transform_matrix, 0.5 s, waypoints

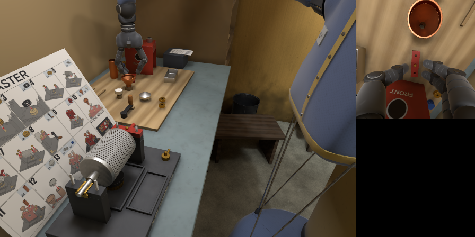R 804 -338 857, -1 -1 -100, 96 27 -1, 31, tips 0 -28 177, 15 26 178, -15 26 178. Camera 420 673 1293, 13 -83 -55, -98 -18 3
matrix: -0.267 0.964 -0.008 0.804 0.964 0.267 -0.006 -0.338 -0.004 -0.010 -1.000 0.857; gripper: 0.031; thumb: 0.000 -0.028 0.177; index: 0.015 0.026 0.178; middle: -0.015 0.026 0.178

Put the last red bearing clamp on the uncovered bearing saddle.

matrix: -0.268 0.963 -0.006 0.803 0.963 0.268 -0.005 -0.338 -0.004 -0.007 -1.000 0.836; index: 0.015 0.027 0.178
